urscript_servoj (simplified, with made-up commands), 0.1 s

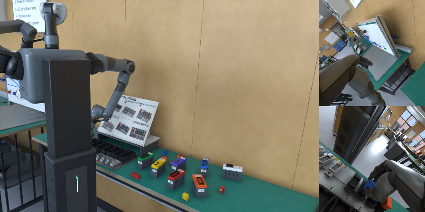R joints 31 87 -111 118 -39 13 40, 160 -221 72, 1 2 -100, -23 97 2, 22, tips 16 27 123, 25 66 124, 6 65 124, -13 42 57. L joints 107 40 -75 76 -102 81 -120, 605 -51 551, 0 0 -100, -100 0 0, 96, tips 17 13 122, 29 -106 123, 6 -107 125, -18 -107 121. Torso joints 814. Base. Camera -1193 458 694, 70 -67 -24, -68 -73 4
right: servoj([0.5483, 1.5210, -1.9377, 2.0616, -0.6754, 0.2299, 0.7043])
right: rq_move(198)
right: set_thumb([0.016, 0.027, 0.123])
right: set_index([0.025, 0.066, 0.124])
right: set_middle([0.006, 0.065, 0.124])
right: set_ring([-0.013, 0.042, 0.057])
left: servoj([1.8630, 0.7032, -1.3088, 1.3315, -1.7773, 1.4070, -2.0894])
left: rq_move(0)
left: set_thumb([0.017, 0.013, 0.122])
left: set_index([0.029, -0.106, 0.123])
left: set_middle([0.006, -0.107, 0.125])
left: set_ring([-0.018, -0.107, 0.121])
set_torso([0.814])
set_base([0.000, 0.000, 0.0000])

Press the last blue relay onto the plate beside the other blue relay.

right: servoj([0.5127, 1.4936, -1.9104, 2.0320, -0.6589, 0.2230, 0.6686])
right: rq_move(237)
right: set_thumb([0.021, 0.061, 0.109])
right: set_index([0.024, 0.049, 0.118])
right: set_middle([0.006, 0.047, 0.116])
right: set_ring([-0.013, 0.041, 0.057])
set_base([0.000, 0.000, -0.0003])
